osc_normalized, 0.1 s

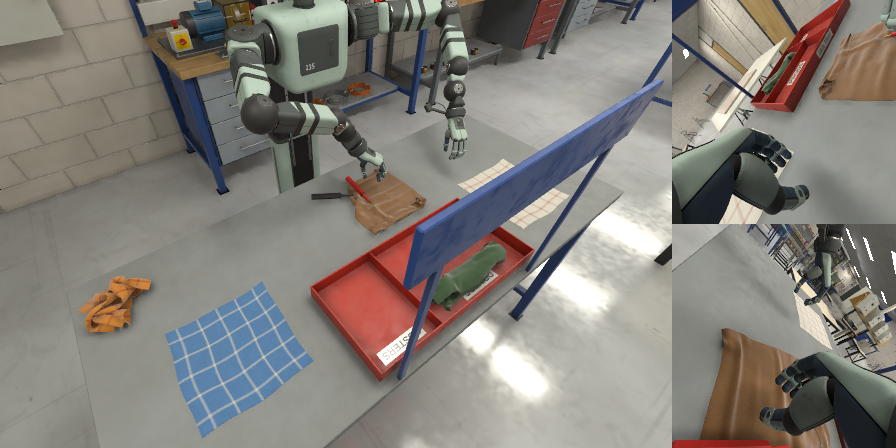R 388 30 54, 1 -1 -100, 57 82 0, 31, tips 12 17 105, 18 61 106, 3 61 105, -11 62 102. L 469 307 81, -2 -6 -100, -93 36 0, 36, tips 12 -15 104, 18 -64 105, 3 -63 106, -11 -64 102. Base. Camera 1082 -582 770, -58 39 -72, 57 82 -1

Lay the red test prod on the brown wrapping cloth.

[-0.026, -0.040, -0.004, 0.001, -0.002, 0.094, 0.22, 0.000, 0.000, 0.000, 0.000, 0.000, 0.000, 0.000, 0.000, 0.000, 0.000, 0.000, 0.000, 0.000, 0.000, 0.000, 0.000, 0.000, 0.000, 0.12, 0.000, 0.000, 0.000, 0.000, 0.000, 0.000, 0.000, 0.000, 0.000, 0.000, 0.000, 0.000, 0.000, 0.000, 0.000]
